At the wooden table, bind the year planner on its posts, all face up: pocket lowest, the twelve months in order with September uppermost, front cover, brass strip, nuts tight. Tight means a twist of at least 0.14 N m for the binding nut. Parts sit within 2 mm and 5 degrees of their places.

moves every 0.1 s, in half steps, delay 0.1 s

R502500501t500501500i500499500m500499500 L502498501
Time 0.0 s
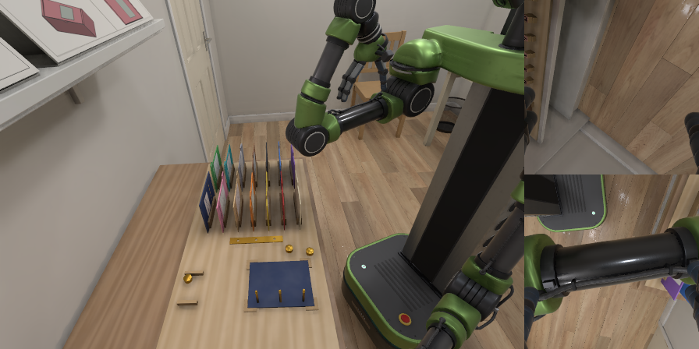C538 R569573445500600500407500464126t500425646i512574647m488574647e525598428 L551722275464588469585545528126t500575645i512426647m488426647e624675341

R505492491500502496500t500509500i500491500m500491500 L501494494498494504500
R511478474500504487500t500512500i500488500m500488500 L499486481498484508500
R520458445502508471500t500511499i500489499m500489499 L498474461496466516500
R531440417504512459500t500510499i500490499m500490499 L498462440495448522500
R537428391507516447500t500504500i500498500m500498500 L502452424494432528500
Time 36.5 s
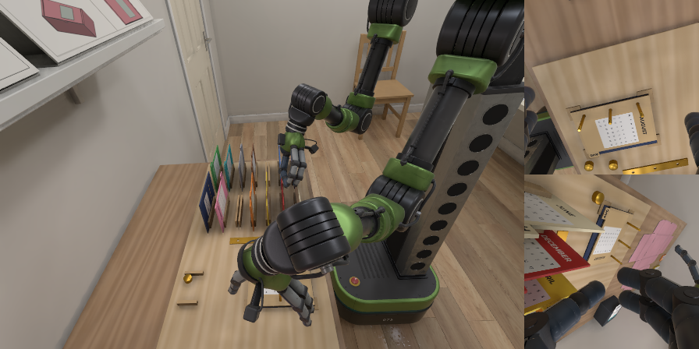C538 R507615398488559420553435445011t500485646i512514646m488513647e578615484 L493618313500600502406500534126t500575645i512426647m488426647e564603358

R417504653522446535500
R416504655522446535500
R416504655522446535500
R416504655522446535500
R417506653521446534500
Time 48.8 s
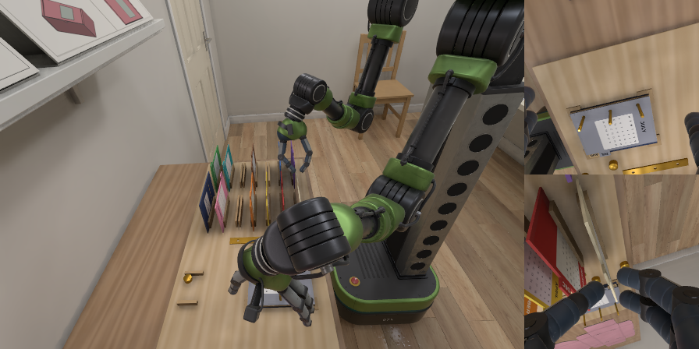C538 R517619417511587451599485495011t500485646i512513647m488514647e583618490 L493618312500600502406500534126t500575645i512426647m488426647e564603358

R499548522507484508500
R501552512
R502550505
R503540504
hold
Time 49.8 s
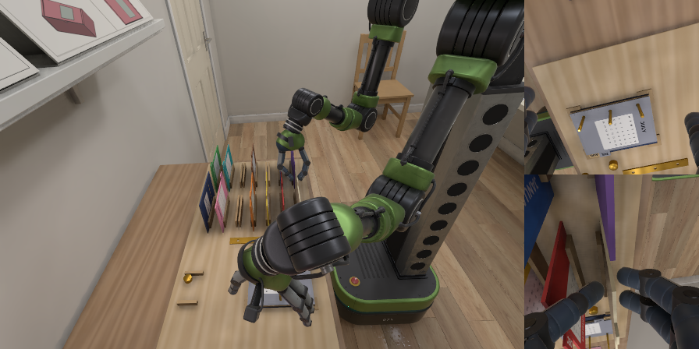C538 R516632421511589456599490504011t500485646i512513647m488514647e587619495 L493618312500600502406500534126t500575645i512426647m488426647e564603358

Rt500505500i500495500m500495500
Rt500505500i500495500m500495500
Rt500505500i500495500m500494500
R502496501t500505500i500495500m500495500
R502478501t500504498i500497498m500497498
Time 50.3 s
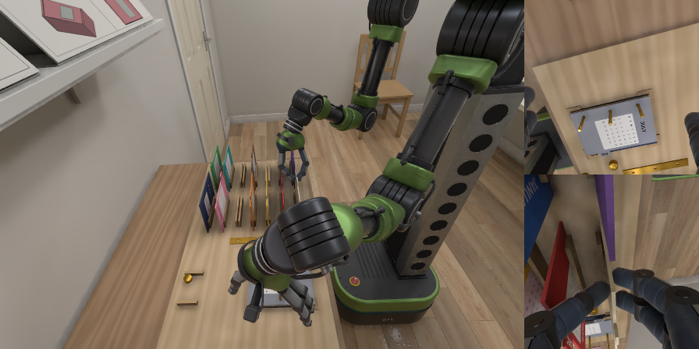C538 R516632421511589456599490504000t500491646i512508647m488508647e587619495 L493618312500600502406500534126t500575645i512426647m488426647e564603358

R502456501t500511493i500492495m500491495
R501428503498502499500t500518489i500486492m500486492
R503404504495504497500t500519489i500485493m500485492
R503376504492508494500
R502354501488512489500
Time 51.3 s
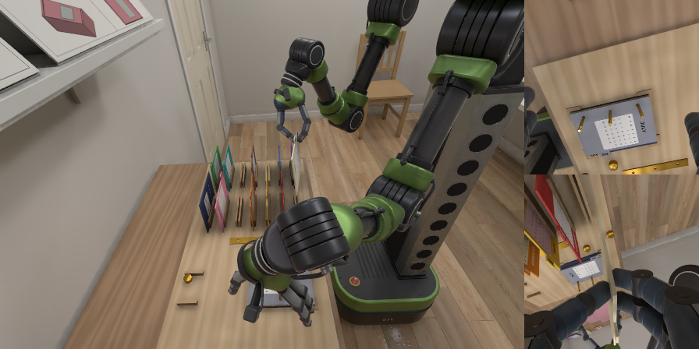C538 R516592415514578439596474488000t500493644i512507646m488507646e569611481 L493618312500600502406500534126t500575645i512426647m488426647e564603358

R506486420460542465500
R506496420460542465500
R507500418458544464500
R507502418458544464500
R507502418460544465500
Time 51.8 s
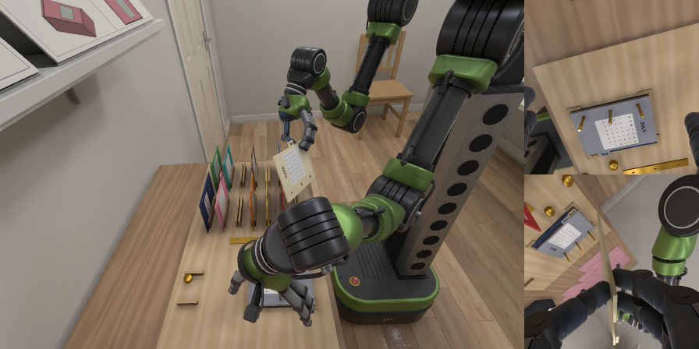C538 R517589397508554416579445473000t500493644i512507646m488507646e571611479 L493618312500600502406500534126t500575645i512426647m488426647e564603358

R508502416460542465500
R508504416460542465500
R508510416460542465500
R506518415461544463500
R505530414460544465500
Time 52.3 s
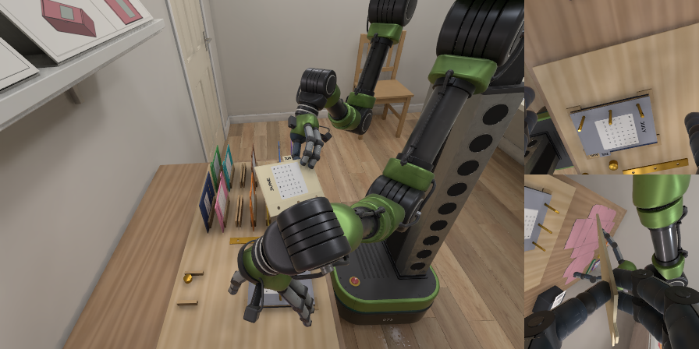C538 R518590378490527404552419472000t500493644i512507646m488507646e577613478 L493618312500600502406500534126t500575645i512426647m488426647e564603358

R503544413460544465500
R499574416460542465500
R496602418461540466500
R490628429468534472500
R487642439474528477500
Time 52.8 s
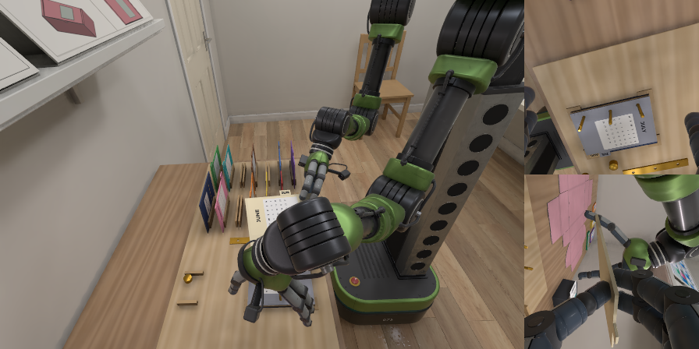C538 R517603360465506406522403486000t500493644i512507646m488507646e583614477 L493618312500600502406500534126t500575645i512426647m488426647e564603358

R488640455480522483500
R490628468486516488500
R495600484492510494500
R499574493
R500542500498502499500
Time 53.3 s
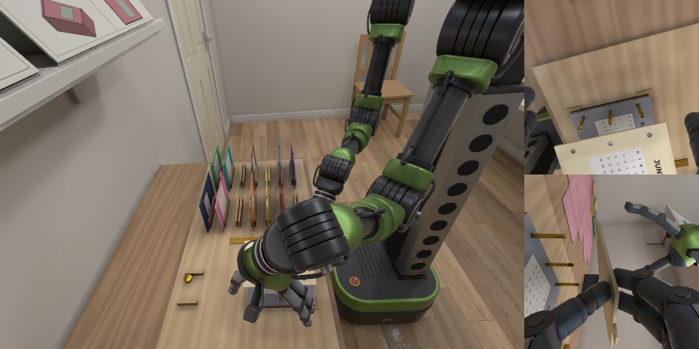C538 R514631351453499412510401496000t500493644i512507646m488507646e585614475 L493618312500600502406500534126t500575645i512426647m488426647e564603358

R501520503
hold
hold
hold
hold
R504506500501498503500
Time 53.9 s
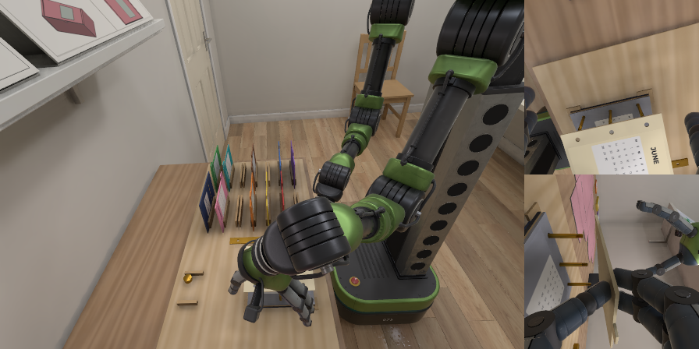C538 R514634351452499412510401496000t500493644i512507646m488507646e585614475 L493618312500600502406500534126t500575645i512426647m488426647e564603358

R505514498
R505518498
R503516499
R502514501
R501512503
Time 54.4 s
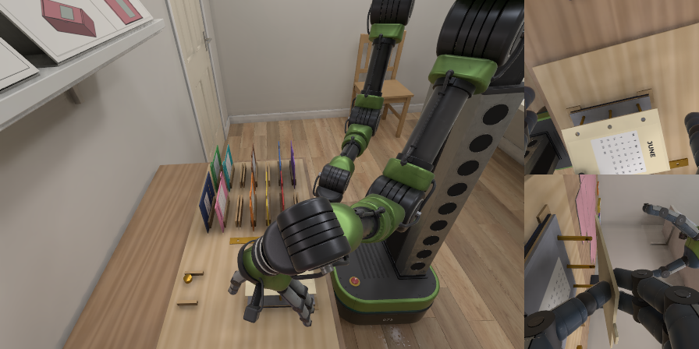C538 R514637351453499412511401496000t500493644i512507646m488507646e585614475 L493618312500600502406500534126t500575645i512426647m488426647e564603358

R501510503502500501500
R501510503504500502500
R502506501506500501500
R502504501507500499500
hold
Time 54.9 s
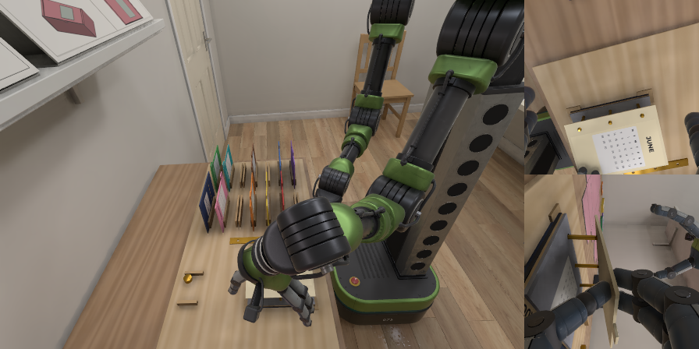C538 R514640351453501412511401493000t500493644i512507646m488507646e585614474 L493618312500600502406500534126t500575645i512426647m488426647e564603358

R502498501
R502496501502500501500t500516492i500484492m500485492
hold
hold
hold
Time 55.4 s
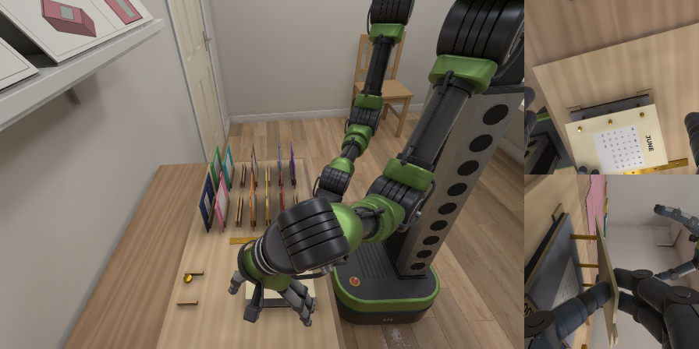C538 R514640351453503412511401491000t500493644i512507646m488506646e584613474 L493618312500600502406500534126t500575645i512426647m488426647e564603358

R502500501504500497500t500508496i500492496m500492496
R502502501507500495500t500501500i500499500m500499500
R500504500515500488500t500499500i500501500m500501500
R498508499523500483500t500498500i500503500m500503500
R499510497530498477500t500497500i500503500m500503500
R497512496536498474500m500503500
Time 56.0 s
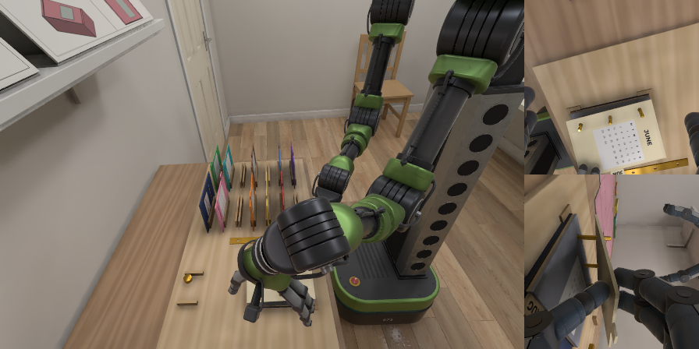C538 R514641350454515412504402482002t500490644i512510646m488509646e582611471 L493618312500600502406500534126t500575645i512426647m488426647e564603358

R499510497536498474500
R502508501532498478500
R509508516522498484500
R516506533515500490500
R523506546
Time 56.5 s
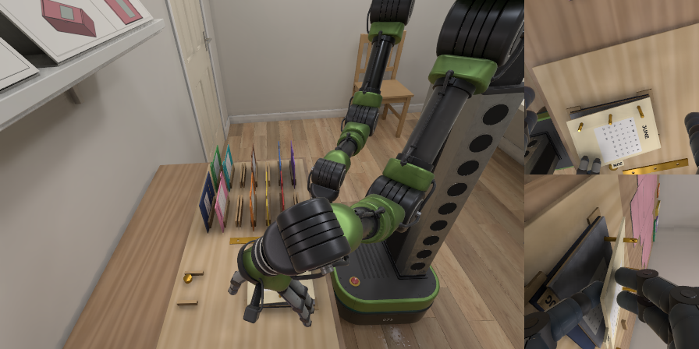C538 R514644351459540418489409461006t500488645i512511646m488511646e579608465 L493618312500600502406500534126t500575645i512426647m488426647e564603358

R525504552505500498500
R524504549504500497500
R521502541i500501500m500501500
R514502525t500499500i500502500
R509502514t500498500m500502500
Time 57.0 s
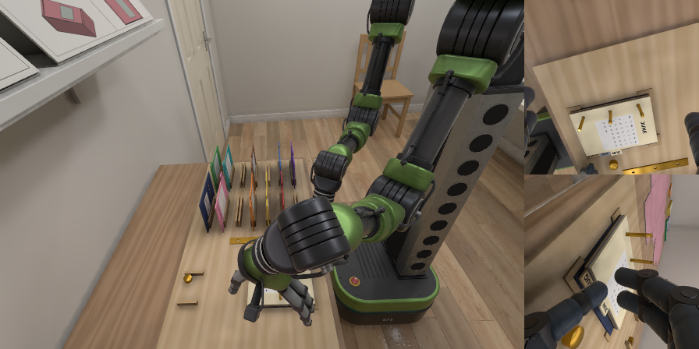C538 R518645360460544419487410458007t500488645i512512646m488512646e583612472 L493618313500600502406500534126t500575645i512426647m488426647e564603358

R503500506502500501500
Rt500497501
hold
hold
R502484508503494504500
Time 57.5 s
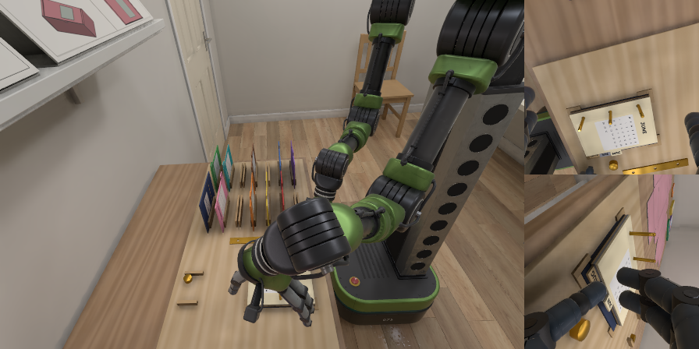C538 R519645361460545420487411457010t500486645i512513646m488513646e583612473 L493618312500600502406500534126t500575645i512426647m488426647e564603358

R506464514504486509500
R507430526509474516500
R508406536514464521500
R507392551520456526500
R506392566523450530500
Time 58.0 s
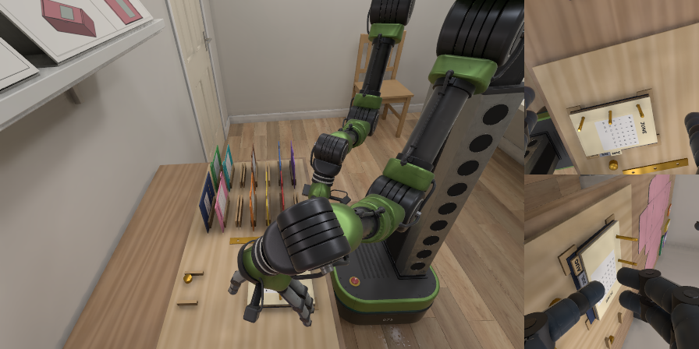C538 R520632367471548417506414449011t500485645i512513646m488513646e583613475 L493618312500600502406500534126t500575645i512426647m488426647e564603358

R503404583524448531500
R501422600523446533500
R498448619523446533500
R497468634523446533500
R493484646526446532500
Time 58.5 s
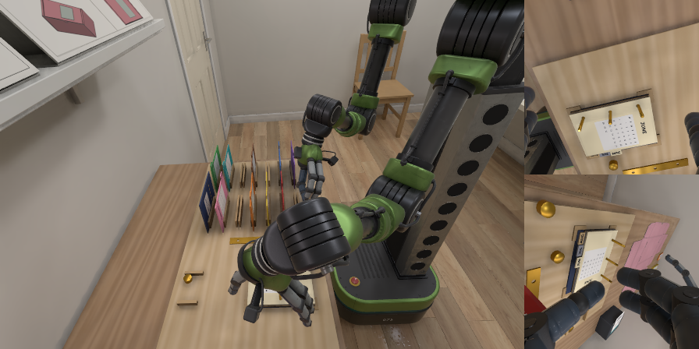C538 R521618385489556418541428445011t500485645i512513646m488513646e582615479 L493618312500600502406500534126t500575645i512426647m488426647e564603358

R491494654526446532500
R492500656525446534500
R493500659523446533500
R494500657523446533500
R494500657525446534500
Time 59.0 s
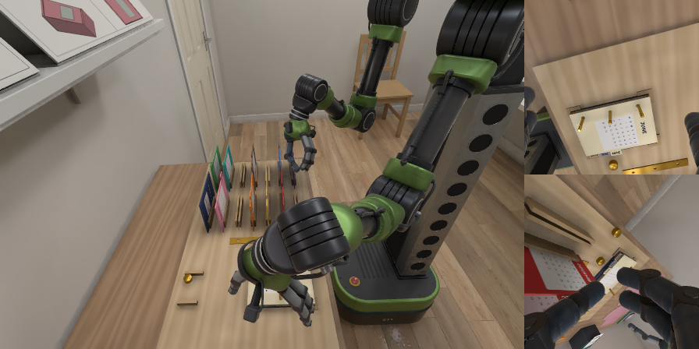C538 R519617421506571429579453460011t500485645i512513646m488513646e586619495 L493618312500600502406500534126t500575645i512426647m488426647e564603358

R492502656525446534500
R493502655525446534500
R493502650524448531500
R494504644523452530500
R494508622521460525500
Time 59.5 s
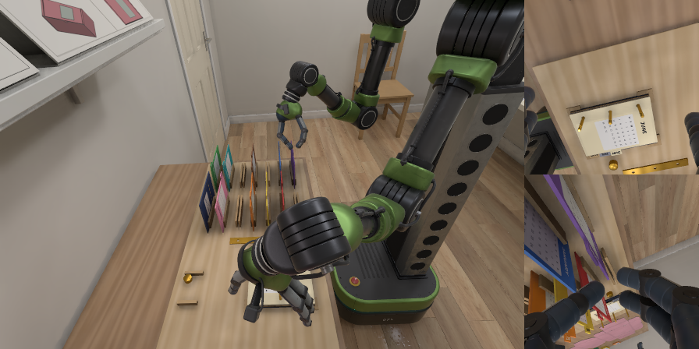C538 R517618453512584447597479488011t500485645i512513646m488513646e592621503 L493618312500600502406500534126t500575645i512426647m488426647e564603358

R497516596517468520500
R499524570512476515500
R500534547508482511500
R500542530
R501548516
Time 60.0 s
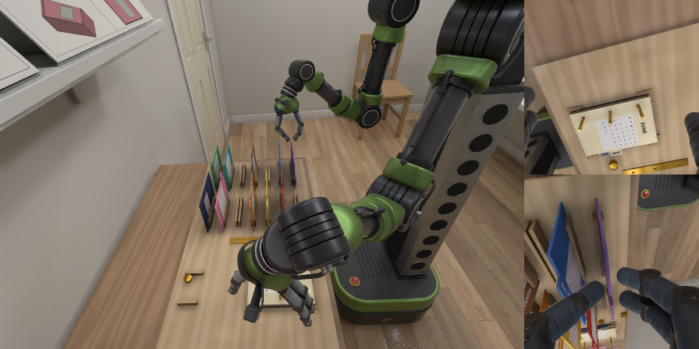C538 R516622467511589456599490504011t500485645i512513646m488513646e596621506 L493618312500600502406500534126t500575645i512426647m488426647e564603358

R503548506
R503544504
R502530501
hold
hold
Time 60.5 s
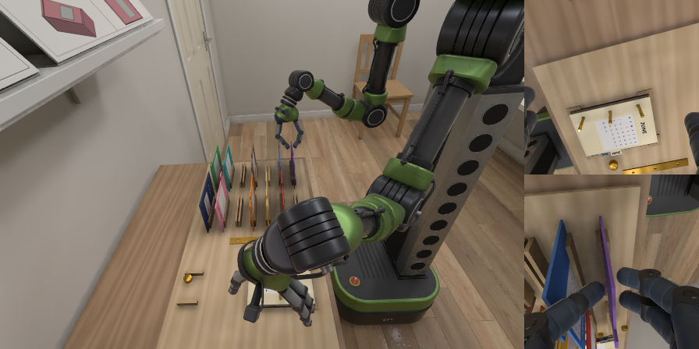C538 R516631468511589456599490505011t500485645i512513646m488513646e602622507 L493618312500600502406500534126t500575645i512426647m488426647e564603358

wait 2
Rt500505500i500495500m500496500
hold
Rt500505500i500495500m500496500
Rt500505500i500495500m500496500
Rt500505500i500495500m500496500
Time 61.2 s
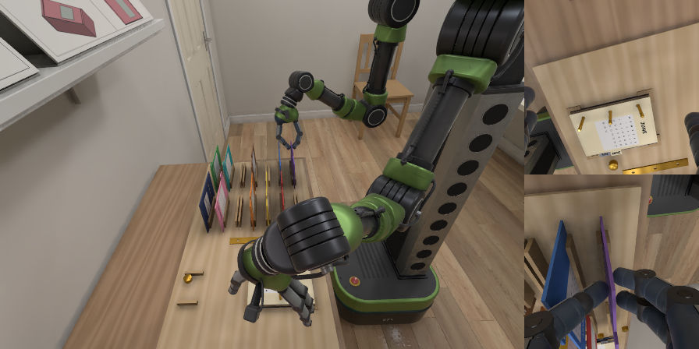C538 R516632468511589456599490504002t500490646i512509647m488510646e602622507 L493618312500600502406500534126t500575645i512426647m488426647e564603358

Rt500500499i500500499m500495500
R503490504t500505498i500496498m500497499
R503470504t500513493i500490495m500492496
R501442503498500499500t500521489i500484493m500487493
R502414501497504496500t500521488i500483492m500485492
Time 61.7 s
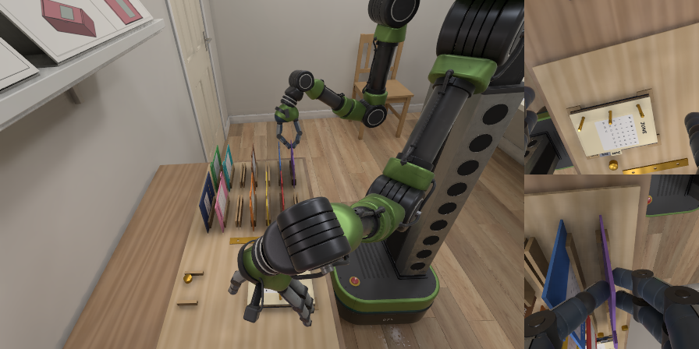C538 R516629469511589456599490504000t500492645i512507646m488508647e600622507 L493618312500600502406500534126t500575645i512426647m488426647e564603358

R502388501492508494500t500520489
R502362496488512489500
R502360474482520483500
R503376434473528474500t500519490
R506406395465536468500
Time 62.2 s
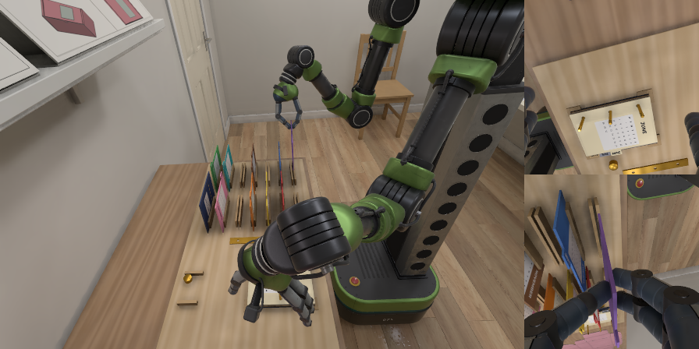C538 R516607467512586450599485498000t500493645i512507646m488507646e584620505 L493618312500600502406500534126t500575645i512426647m488426647e564603358

R505438367461540466500
R507460354461542463500
R506472347459544462500
R507478345458544464500
R507480345458544464500
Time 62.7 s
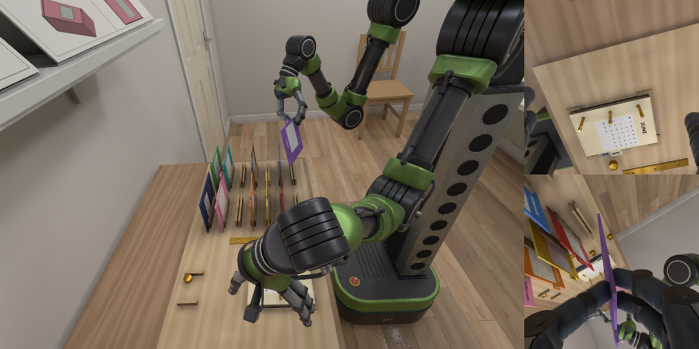C538 R517592436512563424586455477000t500493645i512507646m488507646e575616495 L493618312500600502406500534126t500575645i512426647m488426647e564603358

R507480345458544464500
R507478345458544464500
R508478344458544464500
R508478344458544464500
R508484344460544465500
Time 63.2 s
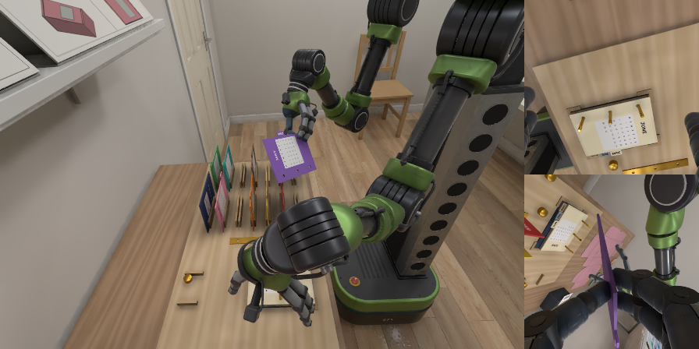C538 R518588406500539408565430470000t500493645i512507646m488507646e577616488 L493618312500600502406500534126t500575645i512426647m488426647e564603358

R507492345460544465500
R505514349458544464500
R503542354458544464500
R499578370460540468500
R495614393467536473500m500484492
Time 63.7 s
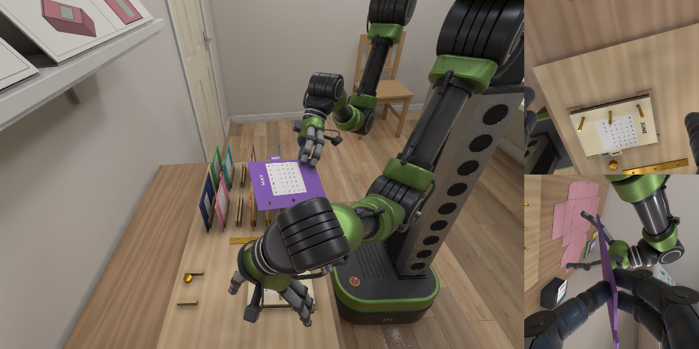C538 R518587372476514404534409478000t500493645i512507646m488507646e580614478 L493618312500600502406500534126t500575645i512426647m488426647e564603358

R491642418472530476500
R489658440476524481500
R488656458482520483500
R491646470486516488500
R494620481489510492500
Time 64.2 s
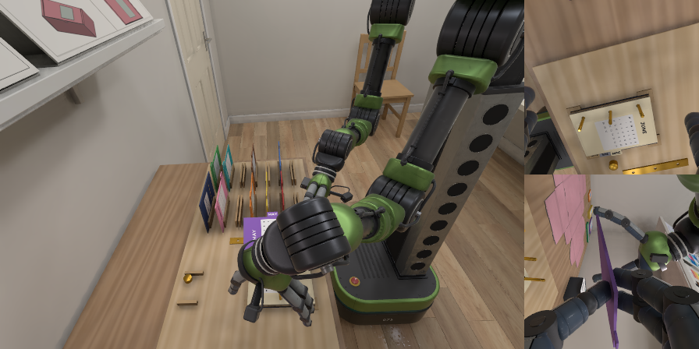C538 R515615354457501410514401492000t500493645i512507646m488507646e585614476 L493618312500600502406500534126t500575645i512426647m488426647e564603358

R498594492
R498562499
R501534503500502500500
hold
hold
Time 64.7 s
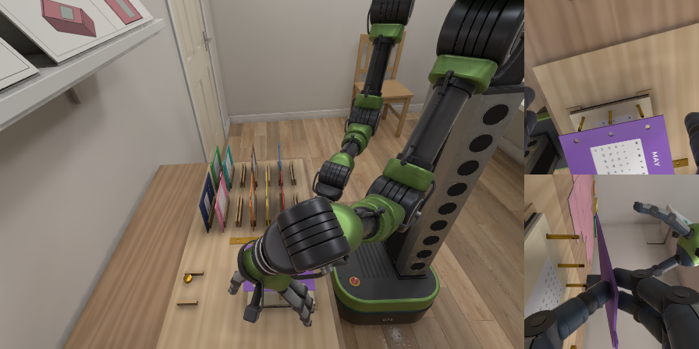C538 R514633351453498412510401497000t500493645i512507646m488507646e585614475 L493618312500600502406500534126t500575645i512426647m488426647e564603358

hold
hold
R503508504499498497500
R503516504498498495500
R503520504
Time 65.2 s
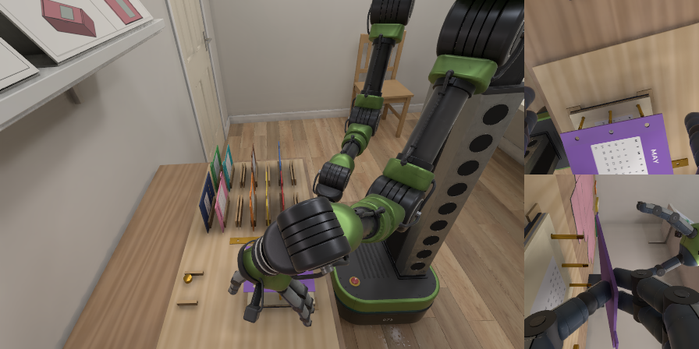C538 R514635351453499412509400497000t500493645i512507646m488507646e585614475 L493618312500600502406500534126t500575645i512426647m488426647e564603358

R503516504
R503514504498498499500
R503514504
R502514501t500518491m500484491
R502512501500500500500
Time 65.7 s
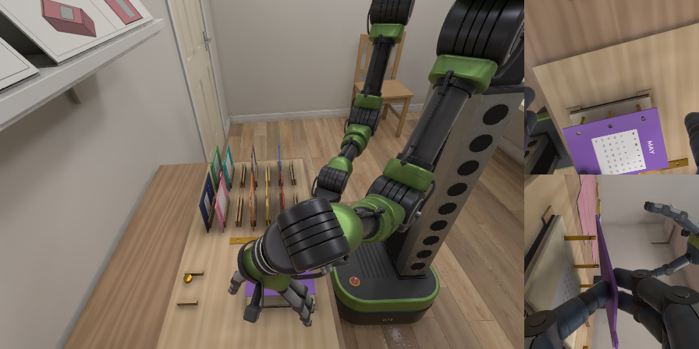C538 R514639351454499411507400498000t500493645i512507646m488507646e585614475 L493618312500600502406500534126t500575645i512426647m488426647e564603358

R502506501506500501500
R502500501511500501500
R503496499513500500500
hold
R502496501507502499500
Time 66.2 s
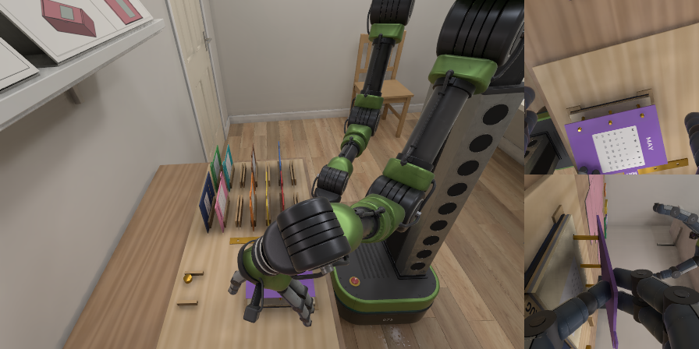C538 R514640351454504411508401492000t500493645i512507646m488507646e584613474 L493618312500600502406500534126t500575645i512426647m488426647e564603358

hold
hold
hold
hold
R502500501503500499500t500509496i500492497m500492496
R502502501506498497500t500500501i500499500m500499500
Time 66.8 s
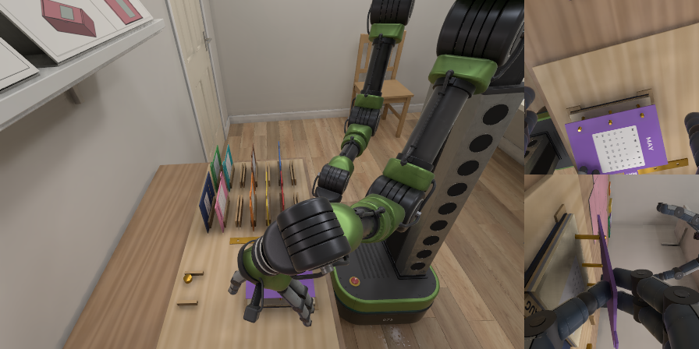C538 R514640351453506412507401490000t500493645i512507646m488507646e584613474 L493618312500600502406500534126t500575645i512426647m488426647e564603358

R500504500514498491500t500499500i500501500m500501500
R498506499521498486500t500498500i500503500m500502500
R497508496528498481500t500497499i500503499m500504499
R497512496532498478500t500497499i500503499m500504500
R501510498532498478500t500497499
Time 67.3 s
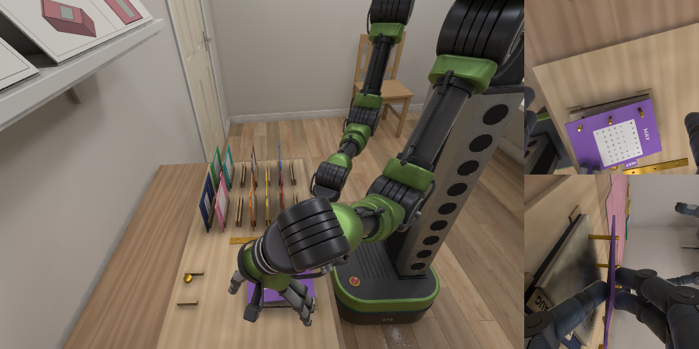C538 R513642351456521413499403477004t500489645i512511646m488510646e582612471 L493618313500600502406500534126t500575645i512426647m488426647e564603358

R503510506528500481500
R512508520520500488500t500499500
R518506534513500493500i500501500
R523506546
R524504549504500497500
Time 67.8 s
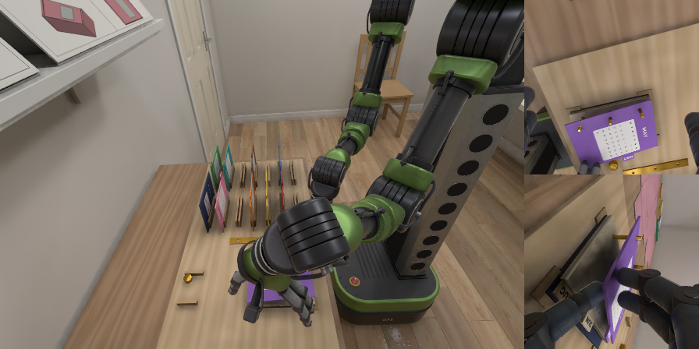C538 R516645355459540418489409461009t500486645i512513646m488512646e581610468 L493618312500600502406500534126t500575645i512426647m488426647e564603358

R522504543504500497500
R520502535m500501500
R513500523t500499501
R507500513
hold
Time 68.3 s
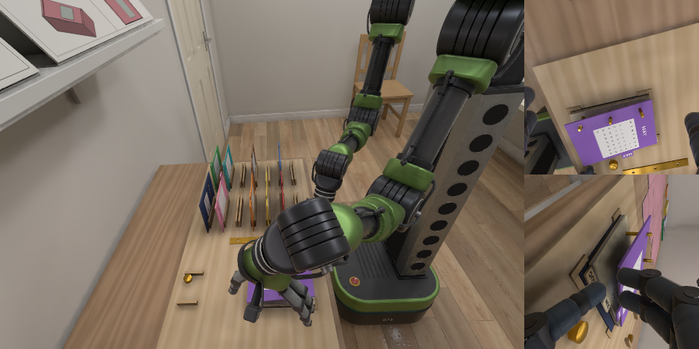C538 R519645361460542419488409460010t500486645i512513646m488513646e583613474 L493618312500600502406500534126t500575645i512426647m488426647e564603358

hold
R501482503t500499500
R501466498
R499448481506498497500
R493446458514496491500
R486460427524494485500
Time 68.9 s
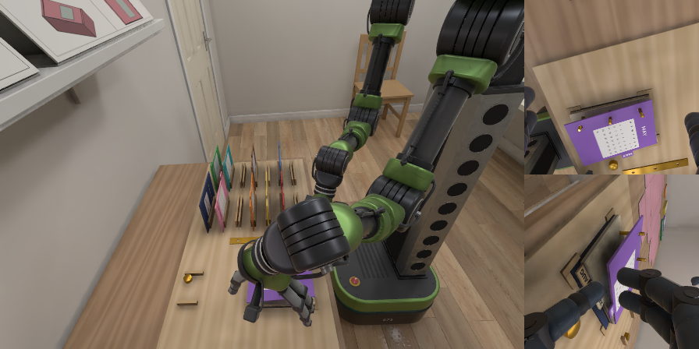C538 R519641361460543419487410459011t500485645i512513646m488513646e583612473 L493618313500600502406500534126t500575645i512426647m488426647e564603358

R481476404529492479500
R480488401531492480500
R484494415528492481500
R491500441521494486500
R495506466
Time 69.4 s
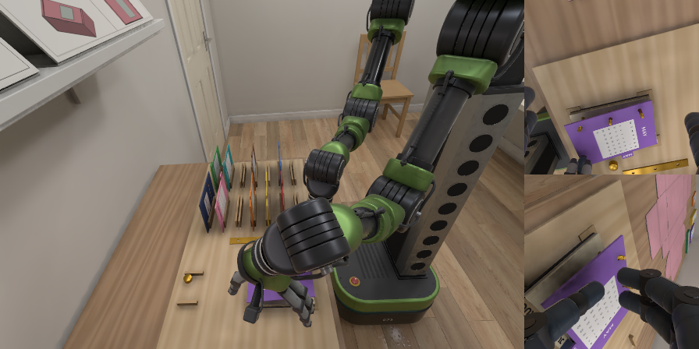C538 R515637341472563428479423440011t500485645i512513646m488513646e569589445 L493618312500600502406500534126t500575645i512426647m488426647e564603358

R499512486506498497500
R500514496
R502514501
R504512502
R504510505
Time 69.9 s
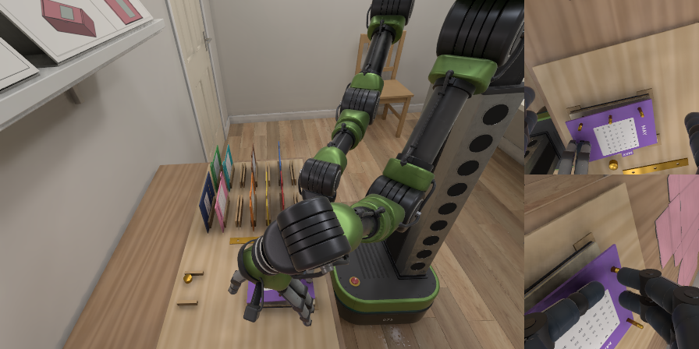C538 R514640338474567430478426437011t500485645i512513646m488513646e567583441 L493618313500600502406500534126t500575645i512426647m488426647e564603358

R506508506
R505506507
hold
R504500505
hold
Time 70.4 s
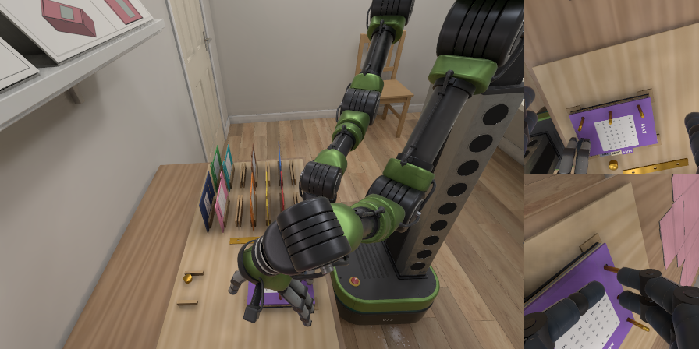C538 R515642338474567430478426437011t500485645i512513646m488513646e567584442 L493618312500600502406500534126t500575645i512426647m488426647e564603358

hold
R503498504
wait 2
R504482509501494503500
R505462516502484508500
R506434531508472515500
